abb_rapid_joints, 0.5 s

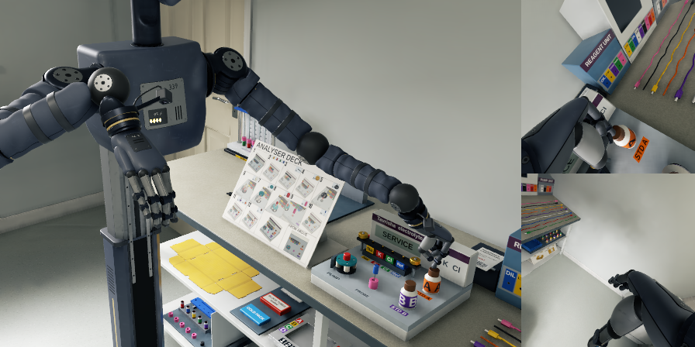R joints 68 61 -46 126 64 -95 53, 482 -259 459, 0 0 -100, 100 0 0, 96, tips 15 -12 123, 21 106 124, 4 106 125, -13 107 122, -28 104 102. L joints 42 30 -29 51 6 -68 70, 648 479 129, 2 1 -100, -49 -87 -1, 0, tips 21 -44 80, 18 -44 123, 6 -43 75, -10 -40 66, -22 -39 60. Torso joints 918. Base. Camera 1259 -700 894, -69 62 -39, 66 75 3
T_ROB_R: MoveAbsJ [67.6,61.2,-45.7,125.9,63.5,-95.5,52.9], vmax, fine, tool0;
T_ROB_R: g_MoveTo 96.0;
T_ROB_R: Set_thumb [14.9,-12.1,123.0];
T_ROB_R: Set_index [21.1,105.7,124.2];
T_ROB_R: Set_middle [4.0,106.3,125.3];
T_ROB_R: Set_ring [-12.5,106.7,121.6];
T_ROB_R: Set_little [-28.1,104.4,102.2];
T_ROB_L: MoveAbsJ [42.0,30.5,-29.3,50.6,6.3,-67.7,69.9], vmax, fine, tool0;
T_ROB_L: g_MoveTo 0.0;
T_ROB_L: Set_thumb [21.2,-44.3,80.4];
T_ROB_L: Set_index [17.8,-44.1,123.1];
T_ROB_L: Set_middle [5.8,-43.4,74.5];
T_ROB_L: Set_ring [-10.0,-40.2,66.2];
T_ROB_L: Set_little [-22.0,-38.9,59.8];
Set_torso [917.8];
Set_base [0.0,0.0,0.0];

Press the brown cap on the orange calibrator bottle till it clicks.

T_ROB_R: MoveAbsJ [68.0,60.4,-46.0,125.2,63.3,-95.9,52.7], vmax, fine, tool0;
T_ROB_R: Set_thumb [14.9,-12.0,123.1];
T_ROB_L: MoveAbsJ [42.1,29.8,-29.5,49.4,6.7,-67.7,69.4], vmax, fine, tool0;
T_ROB_L: Set_thumb [21.1,-44.3,80.4];
T_ROB_L: Set_index [16.8,-51.1,125.2];
T_ROB_L: Set_middle [6.6,-42.9,75.0];
T_ROB_L: Set_ring [-10.1,-40.2,65.7];
T_ROB_L: Set_little [-21.8,-39.1,60.1];
Set_torso [916.6];
